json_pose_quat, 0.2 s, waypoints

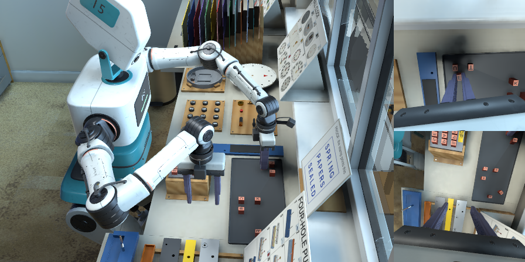R 380 -320 949, 0 0 -100, 100 1 0, 70. L 560 19 788, 0 0 -100, 14 -99 0, 14. Base. Camera 518 -1254 1958, -12 77 -62, 99 12 -5
{"right": {"position": [0.380, -0.320, 0.949], "rotation": [0.001, 0.704, 0.710, 0.001], "gripper": 0.070}, "left": {"position": [0.560, 0.019, 0.788], "rotation": [0.002, 0.997, 0.071, -0.002], "gripper": 0.014}, "base": [0.000, 0.000, 0.000]}

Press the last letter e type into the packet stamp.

{"left": {"position": [0.560, 0.019, 0.789], "rotation": [0.001, 0.997, 0.071, -0.003], "gripper": 0.000}}
